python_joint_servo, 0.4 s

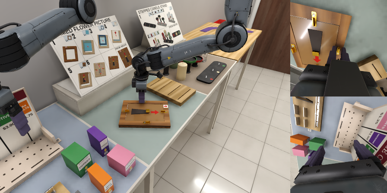R joints 35 -8 1 52 49 -83 120, 599 -227 210, 2 4 -100, 25 -97 -3, 94. L joints 1 11 -80 82 -9 -72 23, 104 -48 39, 0 0 -100, -91 -42 0, 18. Torso joints 687. Base. Camera 755 289 589, -73 -36 -59, -44 90 0
right.servo_j([0.615, -0.133, 0.021, 0.901, 0.855, -1.456, 2.094])
right.gripper.move(0.094)
left.servo_j([0.018, 0.188, -1.398, 1.431, -0.149, -1.250, 0.402])
left.gripper.move(0.018)
torso.move(0.687)
base.move(0.000, 0.000, 0.000)

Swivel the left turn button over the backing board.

left.servo_j([0.013, 0.184, -1.385, 1.416, -0.158, -1.235, 0.397])
left.gripper.move(0.000)
